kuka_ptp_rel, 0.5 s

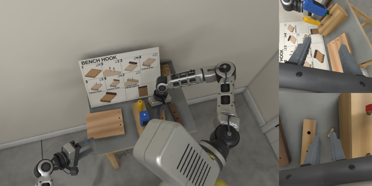R joints 90 59 -111 106 108 -65 60, 366 -213 69, -22 32 -92, 38 90 23, 19. L joints 79 63 -80 98 143 -68 28, 427 156 252, -11 -87 -49, -17 50 -85, 57. Torso joints 470. Base. Camera 104 177 1253, 32 -31 -90, -70 -71 0

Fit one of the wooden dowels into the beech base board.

R: PTP_REL {A1 -6.26, A2 -0.36, A3 2.67, A4 -11.02, A5 16.42, A6 -0.54, A7 9.97}
R: GRIP(16.0)
